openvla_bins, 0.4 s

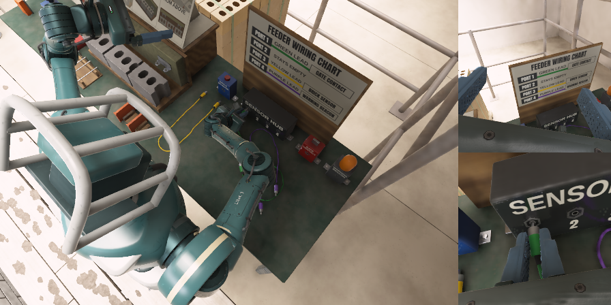R 57 -166 1180, 56 -35 75, 74 62 -26, 14. L -165 -329 666, 86 -31 39, 38 92 -10, 110. Base. Camera 1071, 0 -40 -92

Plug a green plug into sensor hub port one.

125 131 126 128 128 128 0 128 128 128 128 128 128 255 128 128 128
